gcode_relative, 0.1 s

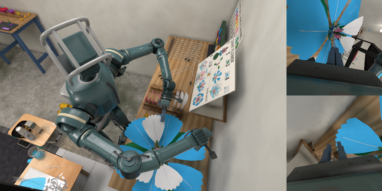R 645 -57 1044, 27 38 -89, -47 -75 -46, 20. L 413 16 1023, 2 -81 -58, 1 -58 81, 1. Base. Camera 453 -434 1877, -19 56 -81, 96 28 -3

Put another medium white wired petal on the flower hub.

T2 G91 G1 X0.4 Y-2.2 Z-0.8 A0.0 B0.0 C0.0 S0.4
